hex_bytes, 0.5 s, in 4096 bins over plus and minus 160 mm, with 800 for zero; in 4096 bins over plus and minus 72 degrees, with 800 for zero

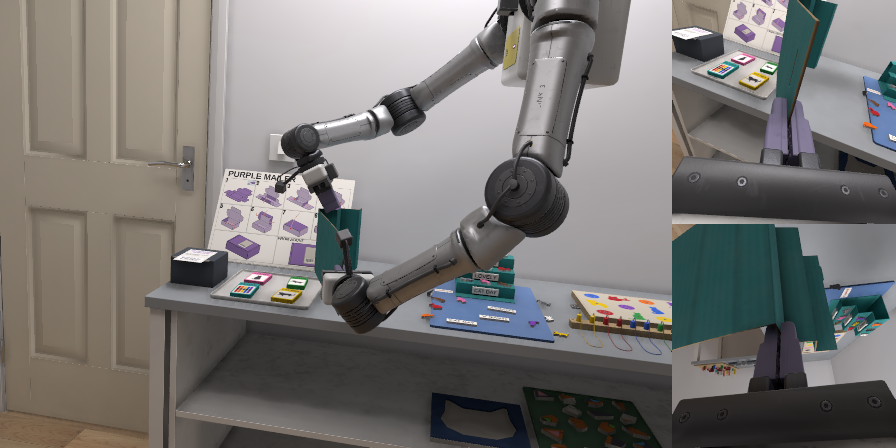R 6 242 1467, 50 87 -4, 8 1 100, 1. L 32 329 1154, -18 -1 98, 98 0 18, 1. Base. Camera 1250, 1 19 98, 100 -7 0

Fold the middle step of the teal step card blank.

8018278017A6802768AEF800800800800800800FFF800800800
